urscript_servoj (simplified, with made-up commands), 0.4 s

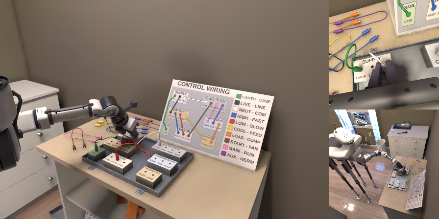R joints -74 72 94 105 -51 -60 -36, 825 157 58, 60 -1 -80, -1 -100 0, 12. Torso joints 673. Base. Camera 126 -439 560, 78 49 -39, 53 -85 1
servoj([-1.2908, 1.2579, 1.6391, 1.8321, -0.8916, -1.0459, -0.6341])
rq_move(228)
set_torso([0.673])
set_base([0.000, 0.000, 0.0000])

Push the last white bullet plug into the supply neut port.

servoj([-1.2463, 1.2757, 1.6306, 1.7779, -0.9574, -1.0924, -0.6126])
rq_move(255)
set_base([0.000, 0.000, -0.0002])
